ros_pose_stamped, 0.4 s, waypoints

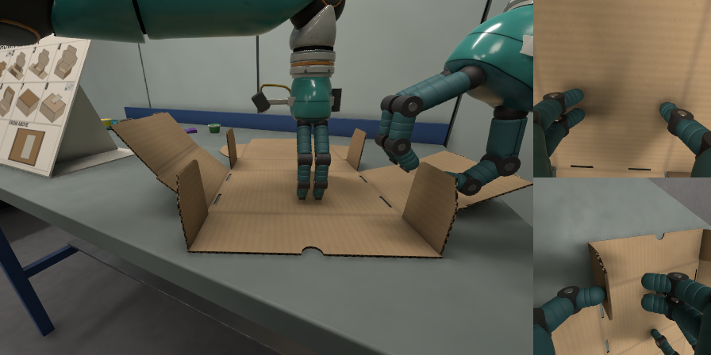R 412 -136 68, -2 44 -90, -1 90 44, 34, tips 0 -26 129, 12 26 131, -12 26 130. L 531 -38 19, -1 -1 -100, 100 3 -1, 80, tips 0 49 145, 12 -48 146, -12 -48 146. Base. Head 4 22. Camera 195 5 152, 92 6 -38, 6 -100 0
right_pose: {position: {x: 0.4125, y: -0.1360, z: 0.0676}, orientation: {x: 0.006, y: -0.974, z: -0.228, w: 0.010}}
right_gripper: {position: 0.0342}
right_thumb: {thumb_x: 0.0000, thumb_y: -0.0257, thumb_z: 0.1295}
right_index: {index_x: 0.0115, index_y: 0.0257, index_z: 0.1308}
right_middle: {middle_x: -0.0115, middle_y: 0.0255, middle_z: 0.1302}
left_pose: {position: {x: 0.5310, y: -0.0378, z: 0.0187}, orientation: {x: 0.698, y: 0.716, z: -0.009, w: 0.002}}
left_gripper: {position: 0.0801}
left_thumb: {thumb_x: 0.0000, thumb_y: 0.0491, thumb_z: 0.1454}
left_index: {index_x: 0.0115, index_y: -0.0482, index_z: 0.1463}
left_middle: {middle_x: -0.0115, middle_y: -0.0481, middle_z: 0.1465}
base: {forward: 0.0000, left: 0.0000, turn_left: 0.000}
head: {pan: 0.062, tilt: 0.387}

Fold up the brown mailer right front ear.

right_pose: {position: {x: 0.4105, y: -0.0814, z: 0.0258}, orientation: {x: 0.010, y: -0.991, z: -0.131, w: 0.010}}
right_gripper: {position: 0.0350}
right_thumb: {thumb_x: 0.0000, thumb_y: -0.0265, thumb_z: 0.1294}
right_index: {index_x: 0.0115, index_y: 0.0251, index_z: 0.1302}
right_middle: {middle_x: -0.0115, middle_y: 0.0258, middle_z: 0.1303}
left_pose: {position: {x: 0.5309, y: -0.0341, z: 0.0041}, orientation: {x: 0.696, y: 0.718, z: -0.008, w: 0.001}}
left_gripper: {position: 0.0654}
left_thumb: {thumb_x: 0.0000, thumb_y: 0.0463, thumb_z: 0.1456}
left_index: {index_x: 0.0115, index_y: -0.0441, index_z: 0.1485}
left_middle: {middle_x: -0.0115, middle_y: -0.0484, middle_z: 0.1465}
base: {forward: 0.0000, left: 0.0001, turn_left: 0.000}
head: {pan: 0.060, tilt: 0.384}
